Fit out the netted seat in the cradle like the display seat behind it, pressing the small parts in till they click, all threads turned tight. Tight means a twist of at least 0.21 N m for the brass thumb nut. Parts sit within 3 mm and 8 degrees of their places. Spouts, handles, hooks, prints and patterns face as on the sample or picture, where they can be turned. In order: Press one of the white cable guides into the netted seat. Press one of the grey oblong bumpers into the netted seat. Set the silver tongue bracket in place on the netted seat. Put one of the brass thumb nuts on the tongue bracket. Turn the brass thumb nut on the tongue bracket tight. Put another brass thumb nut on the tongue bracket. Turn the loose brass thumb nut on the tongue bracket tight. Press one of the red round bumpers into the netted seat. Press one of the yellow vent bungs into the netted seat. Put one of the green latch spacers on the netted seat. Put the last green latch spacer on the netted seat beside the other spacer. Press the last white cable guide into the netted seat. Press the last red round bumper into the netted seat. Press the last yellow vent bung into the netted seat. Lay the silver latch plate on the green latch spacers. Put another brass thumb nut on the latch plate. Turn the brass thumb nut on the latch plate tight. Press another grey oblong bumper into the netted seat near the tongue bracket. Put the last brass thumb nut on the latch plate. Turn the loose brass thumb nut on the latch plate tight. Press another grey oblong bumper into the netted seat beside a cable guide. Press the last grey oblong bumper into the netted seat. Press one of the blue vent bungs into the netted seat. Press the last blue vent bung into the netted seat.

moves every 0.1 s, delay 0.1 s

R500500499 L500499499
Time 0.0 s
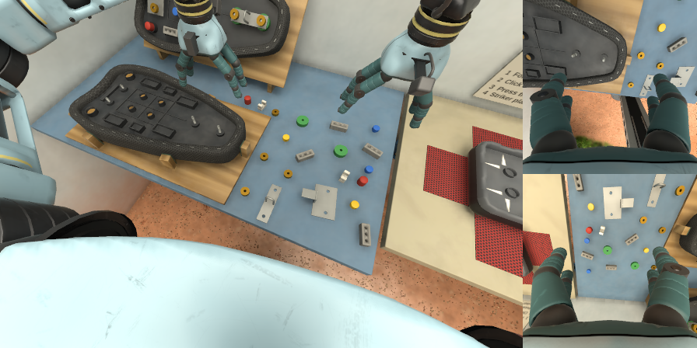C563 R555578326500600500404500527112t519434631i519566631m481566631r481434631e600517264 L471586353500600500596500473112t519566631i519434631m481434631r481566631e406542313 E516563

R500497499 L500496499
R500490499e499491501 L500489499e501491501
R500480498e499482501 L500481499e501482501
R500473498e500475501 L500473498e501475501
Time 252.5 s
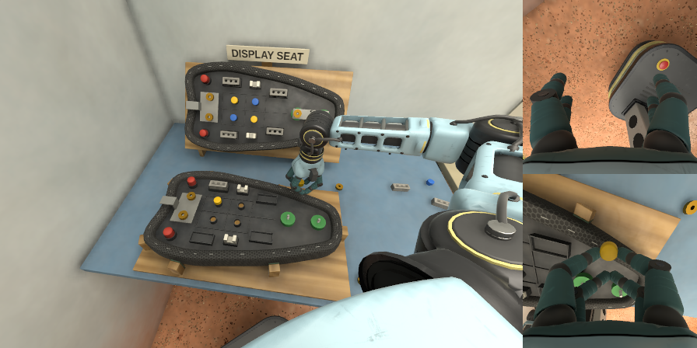C550 R525634347500600500597500524018t519482630i519516630m481506628r481494628e592563316 L427744197500600500554500584112t519566631i519434631m481434631r481566631e428615180 E471550

R429497459500467500500t500514494i499478489m500487493r500513493
R430497457500467501500t500517493i499474487m500484491r500516491
R431497457500467501500t500515494i499476488m500487492r500514492
R436497459500469501500t500511496i499481491m500491495r500509495
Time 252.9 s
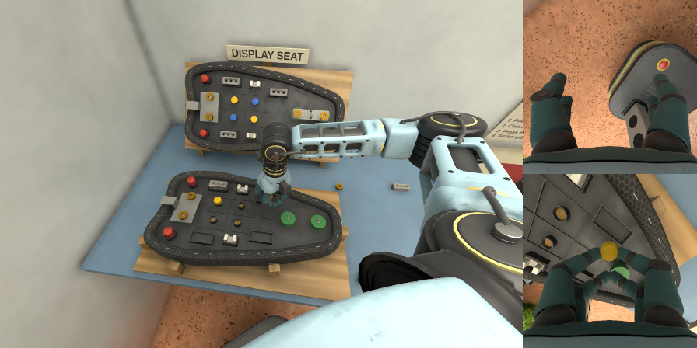C550 R501634334501600500581499558017t519483630i519515630m481505627r481495627e576568326 L427745197500600500554500584112t519566631i519434631m481434631r481566631e428615180 E471550

R443498464500473501500t500514495i499477489m500488493r500512493
R457504472500479501500t500516494i499474487m500484491r500516491
R473514481499487501500t500514495i499477489m500487493r500513493
R487520490t500517493i499474486m500484491r500516491
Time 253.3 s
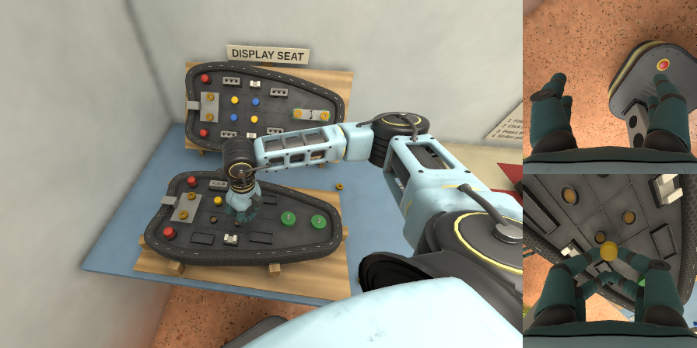C550 R486635325501600500563500577017t519483630i519515630m481505627r481495627e562572330 L427745197500600500554500584112t519566631i519434631m481434631r481566631e429615180 E471550

R495519495t500511497i499481492m500492496r500508496
R499514498t500509497i499484493m500495497r500505497
R500508499i499484493
Ri499485494
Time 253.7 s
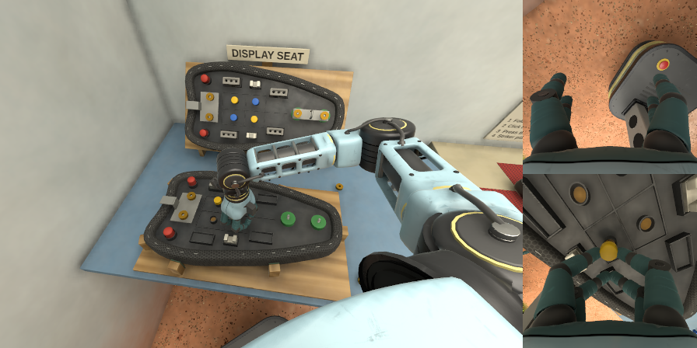C550 R484640324500600499562500579017t519482630i519516630m481506627r481494627e559574330 L427745197500600500554500584112t519566631i519434631m481434631r481566631e428615180 E471550

hold
Ri499484494
Ri499484493r500506497
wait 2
Ri499484493
Ri499484493m500494497
R502500499i499484493
R503500498i499484493
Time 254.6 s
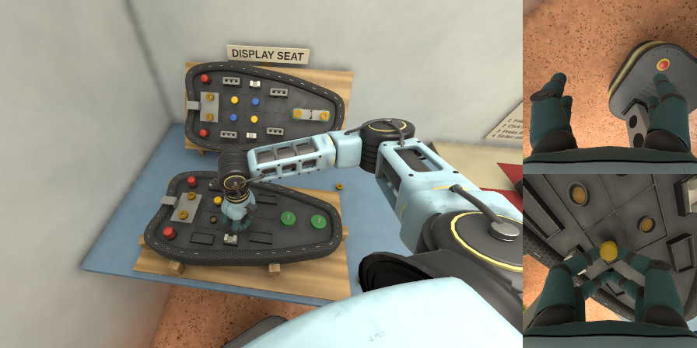C550 R484641324500600499562500579017t519482630i519516630m481506627r481494627e560574330 L427745197500600500554500584112t519566631i519434631m481434631r481566631e428615180 E471550

Ri499484493
Ri499484493
Ri499484493
Ri499484493
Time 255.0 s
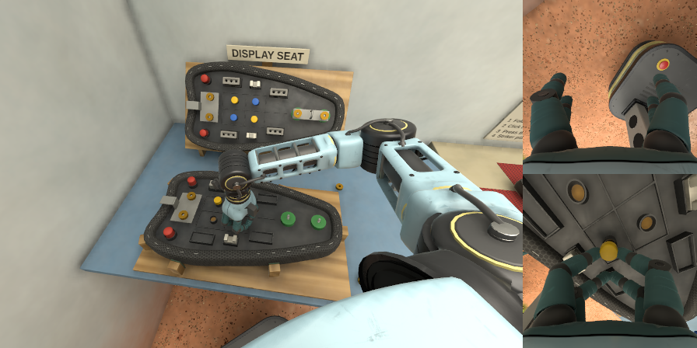C550 R485641323500600500562500579017t519482630i519516630m481506627r481494627e560574330 L427745197500600500554500584112t519566631i519434631m481434631r481566631e428615180 E471550

Ri499484493
Ri499484493
R501500500i499484493
R501501500i498484493
R501503500i498484493
R501503500i498484493
R501504500i498484493
R501504499i498484493
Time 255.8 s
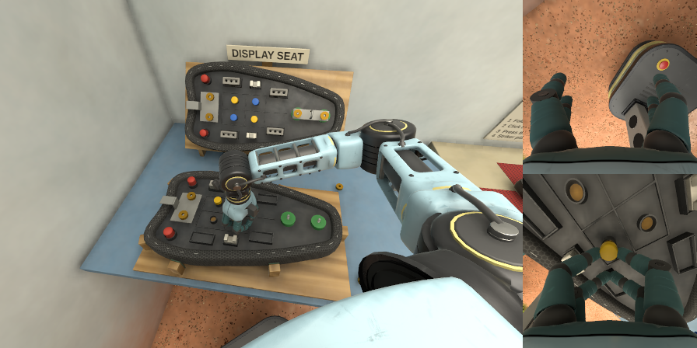C550 R485642324500600499562500579017t519482630i519516630m481506627r481494627e560575329 L427745197500600500554500584112t519566631i519434631m481434631r481566631e428615180 E471550

R501505499i498484493
R501506499t500515494i498476488m500487493r500513493
R501507499t500517493i499473486m500483491r500517491
R501509500t500521490i499468481m500478486r500522486
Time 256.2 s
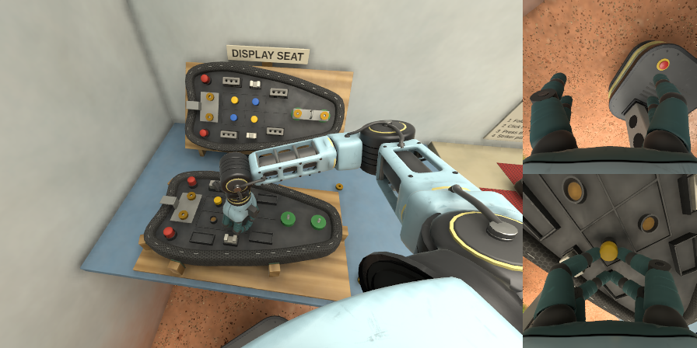C550 R485643324500600500562500579016t519483630i519515630m481505627r481495627e560575330 L427745197500600500554500584112t519566631i519434631m481434631r481566631e428615180 E471550

R501510500t500525488i499463476m500474482r500526482e498501500
R501512500t500528485i499459470m500470476r500530476e497502500
R500513500t500531482i499456464m500467471r500534471e497502500
R500514500t500534478i500453460m500464466r500536466
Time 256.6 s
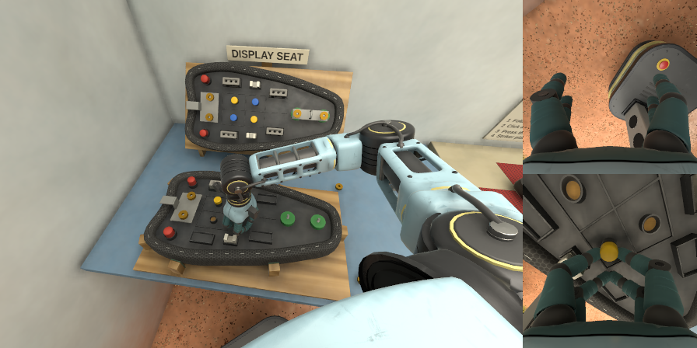C550 R485645324499600500562500579015t519484629i519515630m481505627r481495627e560575330 L427745198500600500554500584112t519566631i519434631m481434631r481566631e428615181 E471550

R500512500t500535477i500452457m500463463r500538463
R501512500
hold
hold
R501508500
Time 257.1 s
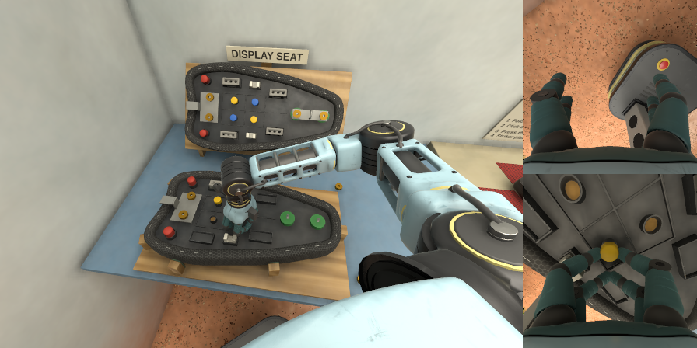C550 R484645325498600501562500578015t519484629i519515630m481505627r481496627e560575330 L427745198500600500554500584112t519566631i519434631m481434631r481566631e428615182 E471550

R501505500t500527485i500460471m500469474r500531474
R501501500t500510496i500484493m500488493r500512493
R501499500t500499500i500501500m500501500r500499500
R501498500t500497500i500503500m500503500r500497500
Rt500496500i500504500m500504500r500496500
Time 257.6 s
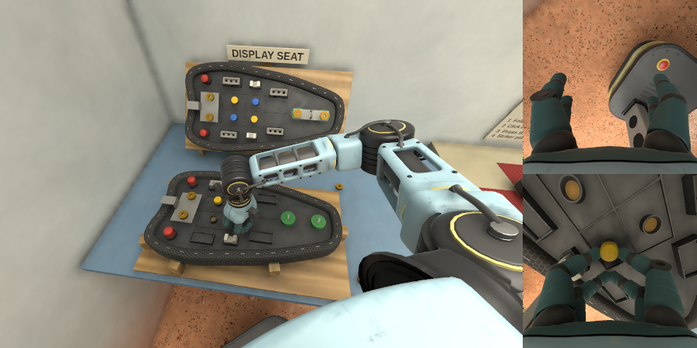C550 R485645324499600500562500579019t519482629i519517630m481506627r481494627e560575330 L427745197500600500554500584112t519566631i519434631m481434631r481566631e428615180 E471550

hold
hold
Rt500500501i500502501m500508502r500491502
R500499499t500499501i500503501m500511503r500489503
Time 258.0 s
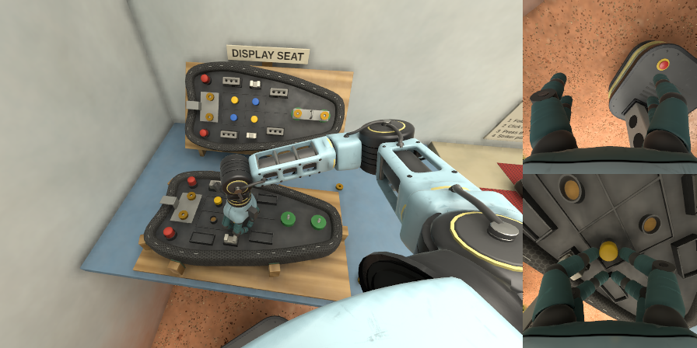C550 R485645324500600500562500579025t519479629i519520630m481510627r481490627e560575329 L427745197500600500554500584112t519566631i519434631m481434631r481566631e428615180 E471550

R500494499t500499501m500511503r500489503
R500487499t500498501m500508502r500492502
R501476499i500502500m500505501
R501468499m500503501r500497501
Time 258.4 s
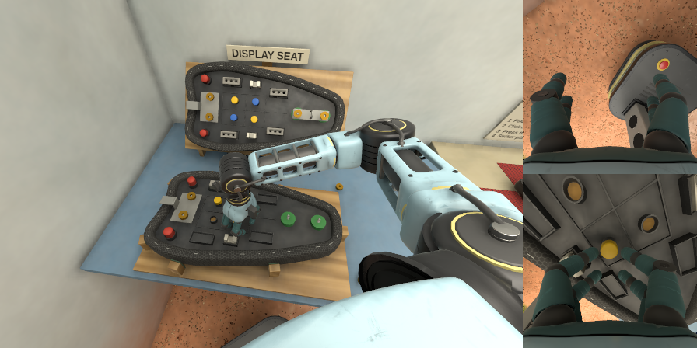C550 R485642323500600500562500579029t519477630i519522631m481521630r481479630e560574330 L427745197500600500554500584112t519566631i519434631m481434631r481566631e428615180 E471550

R501468500m500502501
R501475499
R500484500r500499500
hold
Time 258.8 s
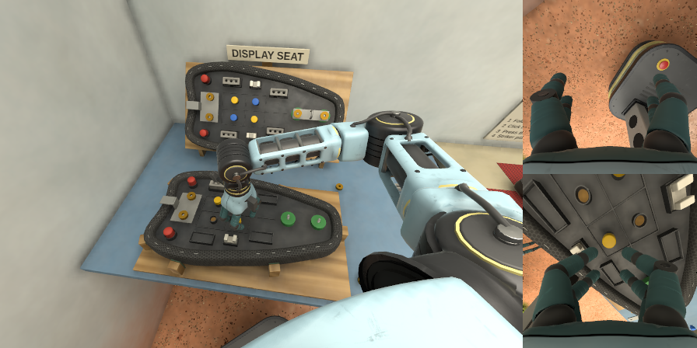C550 R485632324500600500562501579031t519477631i519524631m481523631r481477631e561570331 L427745197500600500554500584112t519566631i519434631m481434631r481566631e428615180 E471550

hold
hold
R501499499
hold
B497501500
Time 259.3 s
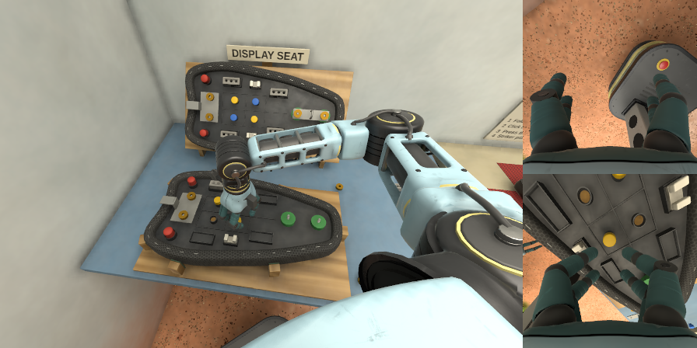C550 R485632324500600500562500579031t519477631i519524631m481524631r481476631e561570331 L427745197500600500554500584112t519566631i519434631m481434631r481566631e428615180 E471550

B486506500
B472512499
B460517499
B452520499
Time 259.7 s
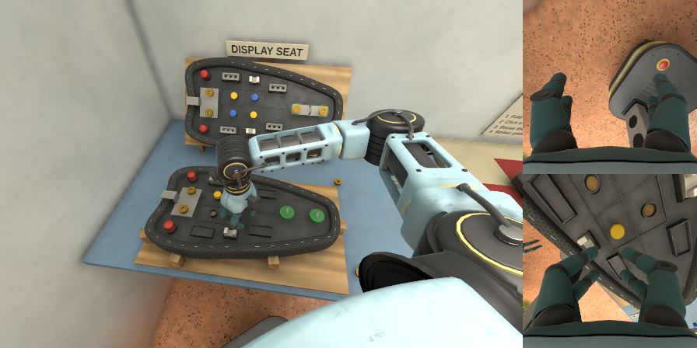C550 R485632322500600499562501579031t519477631i519524631m481524631r481476631e561570329 L427744195500600499554500584112t519566631i519434631m481434631r481566631e429615178 E471550

B448522499
B450522499
B456519499
B466514499
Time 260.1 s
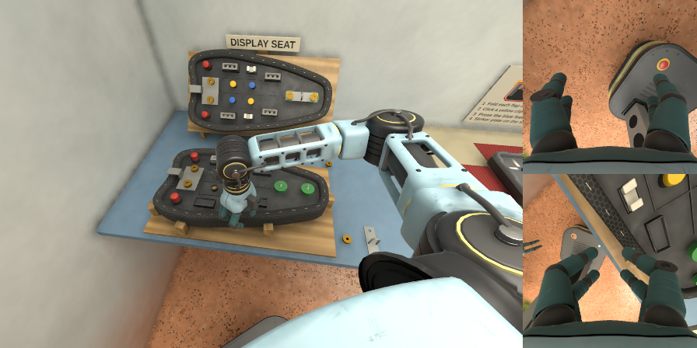C550 R485631324500600500562500579031t519477631i519524631m481524631r481476631e560570335 L427745198500600500554500584112t519566631i519434631m481434631r481566631e428615184 E471550

B479509499
hold
hold
hold
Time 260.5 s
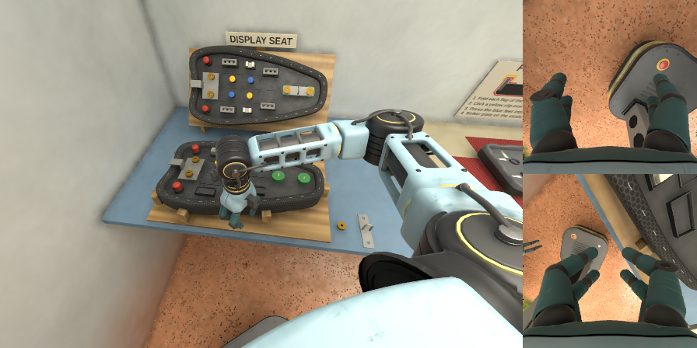C550 R485632324500600500562500579031t519477631i519524631m481523631r481476631e561570332 L427745198500600500554500584112t519566631i519434631m481434631r481566631e428615181 E471550

hold
hold
hold
hold
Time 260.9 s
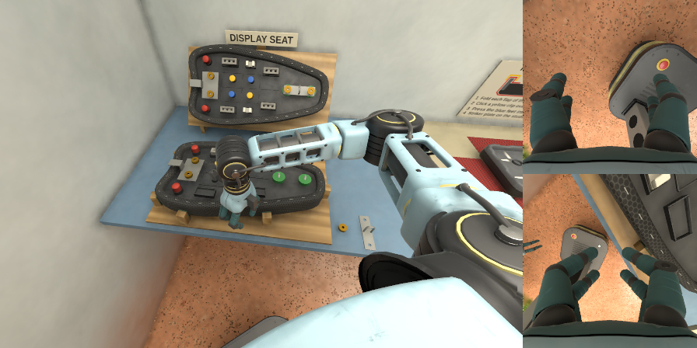C550 R485631324500600500562500579031t519477631i519524631m481523631r481476631e561570331 L427745197500600500554500584112t519566631i519434631m481434631r481566631e428615180 E471550

hold
hold
Rt499496501i500504501m500504501r500496501
Rt499484503i500515503m500515503r500485503
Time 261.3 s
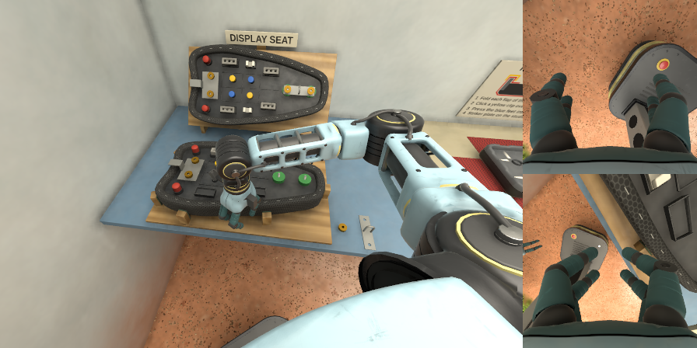C550 R485632324500600499562501579032t519476631i519524631m481524631r481476631e561570330 L427745197500600500554500584112t519566631i519434631m481434631r481566631e428615180 E471550

Rt500470503i500530503m500530503r500470503
Rt500465500i500536500m500537500r500464500
Rt500473497i500529497m500530497r500470497
hold
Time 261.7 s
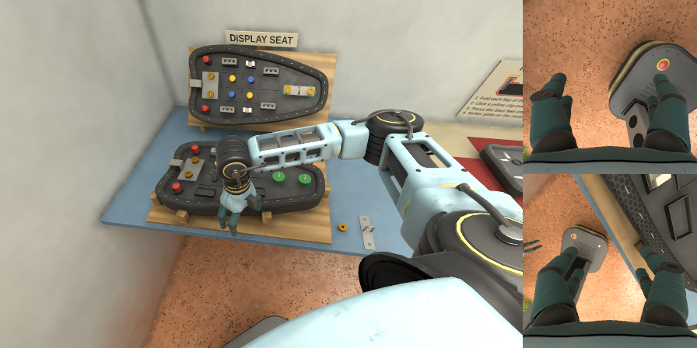C550 R485632324500600500562500579094t519444634i519554634m481554635r481446634e561570331 L427745197500600500554500584112t519566631i519434631m481434631r481566631e428615180 E471550

Ri500508498
Rr500497499
Rt500501500i500498500m500499500r500502500
R504498499500501500500t500512500i500488500m500488500r500512500
R509496500500502500500
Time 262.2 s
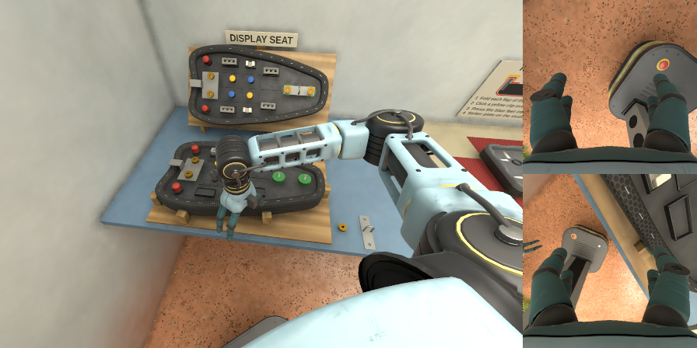C550 R485632324500600500562500579112t518435631i519565631m481566631r481435631e561570331 L427745197500600500554500584112t519566631i519434631m481434631r481566631e428615180 E471550

R521498500500506500500t500511499i500489499m500490499r500511499
R535501501500510500500t500511499i500489499m500491499r500510499
R550506502500514500500t500512495i500489497m500490499r500511498
R561509503500517500500t500513489i500488490m500489495r500512492
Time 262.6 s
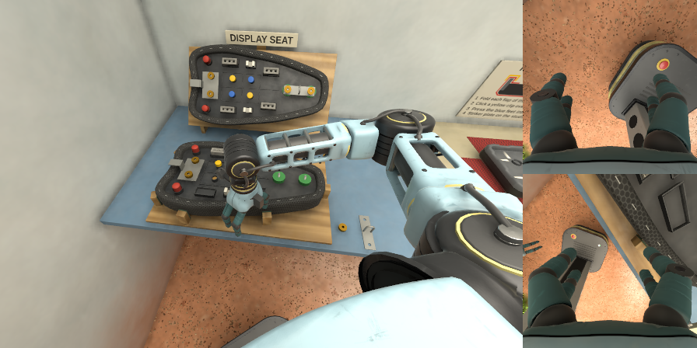C550 R492631324500600500568501574081t518452631i519549631m481551631r481450631e571569328 L427745197500600500554500584112t519566631i519434631m481434631r481566631e429615180 E471550

R569511503500520500500t500517483i500484485m500488488r500514486
R572512502500521499500t500514485i500484484m500483482r500516483
R574512502500522499500t500509490i500488487m500486484r500513486
R574512502500522499500i500495494m500490489r500505494
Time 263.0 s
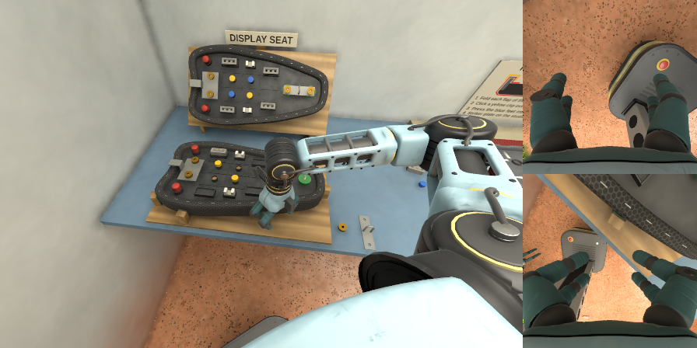C550 R514635325499600500582501557044t519471613i519531616m481534619r481468617e591565317 L427745197500600500554500584112t519566631i519434631m481434631r481566631e428615180 E471550

R574511503500522499500i500497496m500496495r500504496
R574512503500522499500t500501499i500499499m500498499r500502499
R575512503500522499500t500505498i500493497m500493498r500508497
R575512503500522499500t500500501i500500499m500499499r500501498
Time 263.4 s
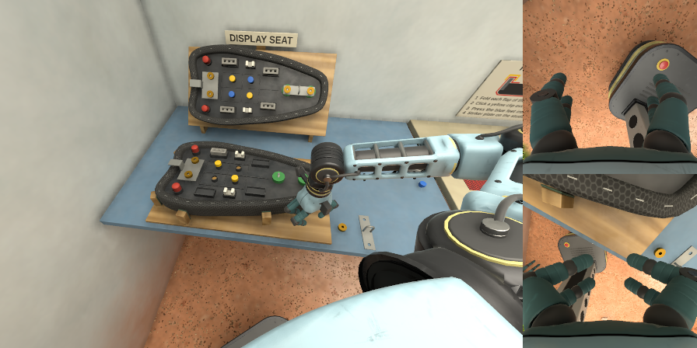C550 R535639326499600500593501538037t519474611i519527611m481527611r481473612e604558304 L427745197500600500554500584112t519566631i519434631m481434631r481566631e428615180 E471550

R574511503500522499500t500499501r500499499e523475450
R574511503500522499500i500502501
R572511503500521500500
R571512503501521499500
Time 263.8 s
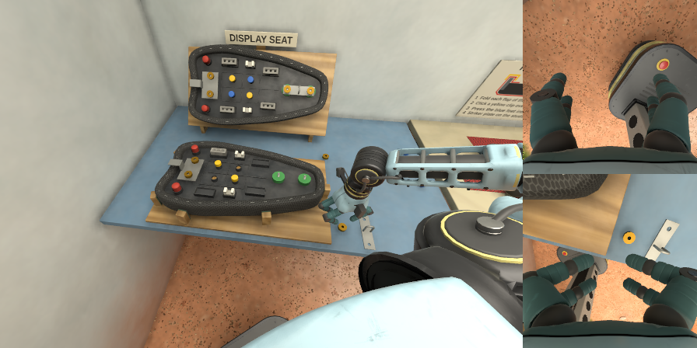C550 R562643328499600500599501511036t519474611i519526610m481526611r481474610e613548285 L427744197500600500554500584112t519566631i519434631m481434631r481566631e428615180 E471550

R564512503501518499500
R554513503501516499500
R539516501500511499500
R524521501500507499500e500505504
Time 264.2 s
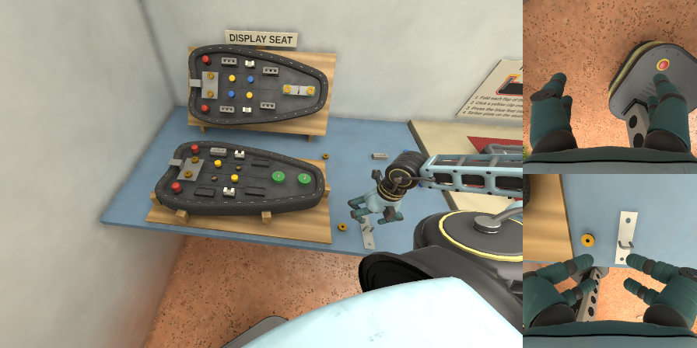C550 R582647329499600500600501490036t519474611i519526611m481526610r481474611e614544279 L427744197500600500554500584112t519566631i519434631m481434631r481566631e428615180 E471550

R512521500e499508509
R504518500e499509509
R501511500
hold
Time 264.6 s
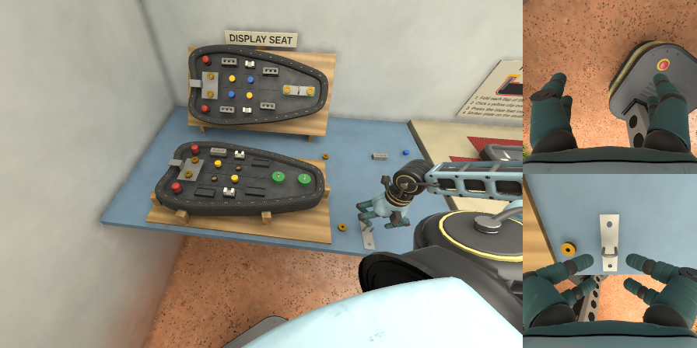C550 R587654329500600500599500486036t519474611i519526611m481526610r481474611e614546280 L427745197500600500554500584112t519566631i519434631m481434631r481566631e428615180 E471550

R499502499
hold
hold
hold
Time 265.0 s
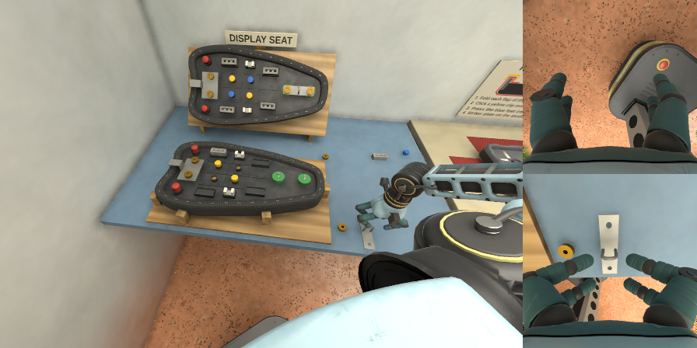C550 R587655329500600500599500486036t519474611i519526611m481526610r481474611e614547281 L427745197500600500554500584112t519566631i519434631m481434631r481566631e428615180 E471550

hold
hold
R499499500
R498499501
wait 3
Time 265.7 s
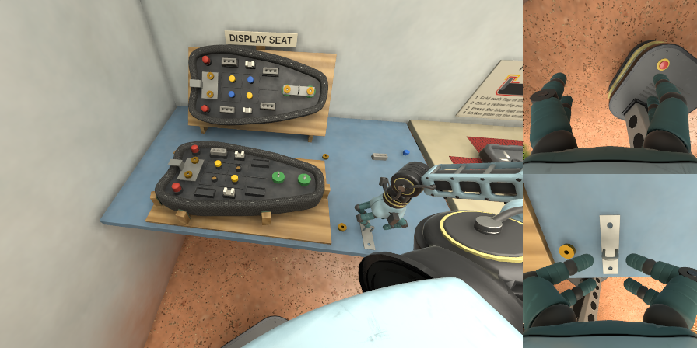C550 R586655329500600500599500486036t519474611i519526611m481526610r481474611e614547282 L427745197500600500554500584112t519566631i519434631m481434631r481566631e428615180 E471550

R499507499
R499514500
R499524500
R500530501
R500533500500499500500
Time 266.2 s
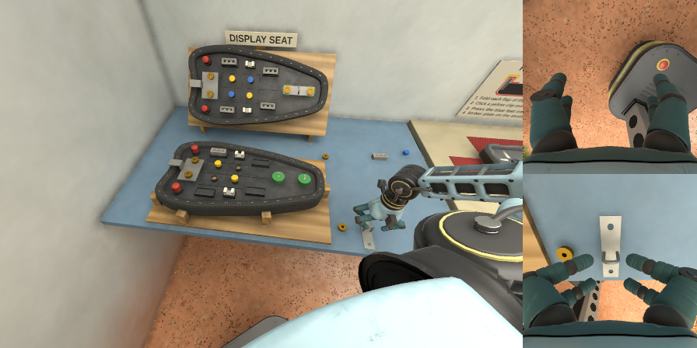C550 R586659329500600500599500486036t519474611i519526611m481526610r481474611e613548284 L427745197500600500554500584112t519566631i519434631m481434631r481566631e428615181 E471550

R500532500
R500526499
R500518499
R499511499
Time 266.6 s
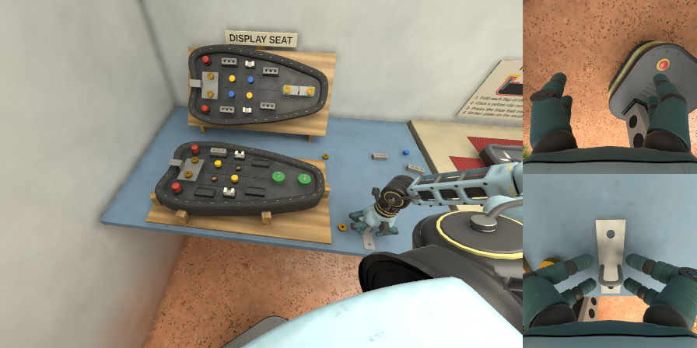C550 R586669329500600500599500487036t519474611i519526611m481526610r481474611e611553291 L427745197500600500554500584112t519566631i519434631m481434631r481566631e428615180 E471550

R499507499
R500504499
hold
hold
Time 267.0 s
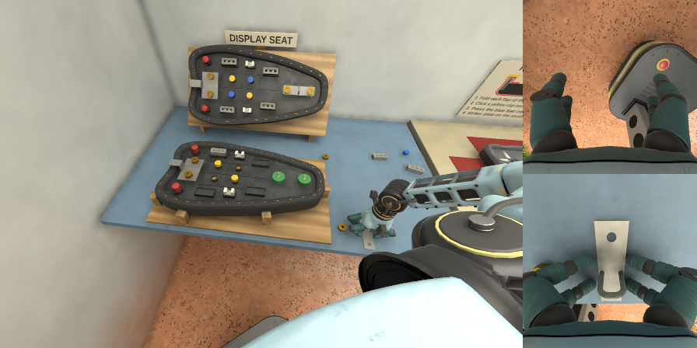C550 R586672330500600500599500487036t519474611i519526611m481526610r481474611e610554293 L427745197500600500554500584112t519566631i519434631m481434631r481566631e428615181 E471550

hold
Rt500499500i500501500
Rt500503499i500497499m500497499r500504499
R500501499m500496499
Rt500504499i500496499
Rt500505499i500496499m500496499r500505499
Rt500505499i500494499m500499499r500505499
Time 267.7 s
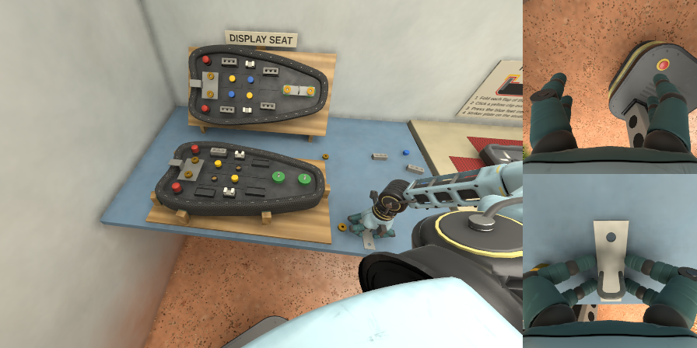C550 R586673329500600500599500487030t519477610i519523610m481523609r481477610e610554293 L427745197500600500554500584112t519566631i519434631m481434631r481566631e428615180 E471550

Rt500502498i500496498m500496498r500504498
Ri500496498m500495498r500503498
Rt500502499i500495498m500494498r500504498
Rt500503499r500504498
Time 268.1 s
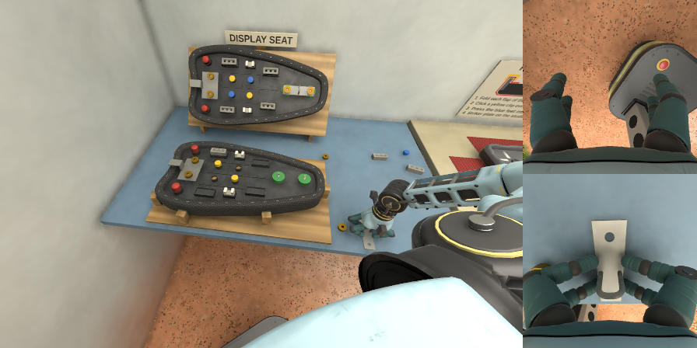C550 R586672329500600500599500487023t519480608i519520608m481520608r481481608e610554293 L427745197500600500554500584112t519566631i519434631m481434631r481566631e428615180 E471550

Ri500496498m500495498r500505498
Rt500503499i500495498
Rt500504498i500494497m500494497r500506497
Rm500493497r500507497
R500497500t500505498i500493496m500492496r500507496
R500490500
R497477502500502500500t500506497i500492495m500491495r500509495
R491461505500504500500
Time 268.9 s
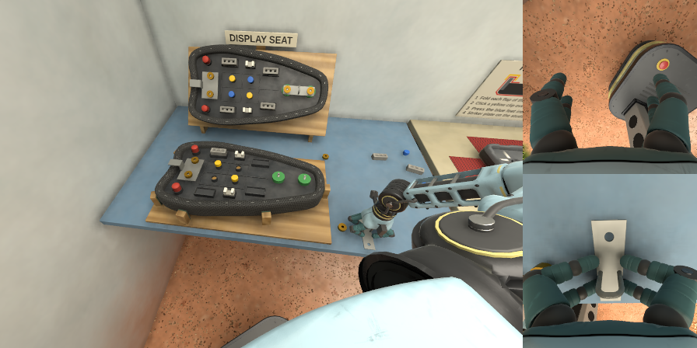C550 R586672329500600500599500487022t519481608i519519608m481519608r481481608e610554293 L427745197500600500554500584112t519566631i519434631m481434631r481566631e428615180 E471550

R479451512500512500500t500506496i500490494m500490494r500510494
R464449521500525500500
R451453529500538500500t500507496i500489493m500488493r500511493
R443458535500545500500
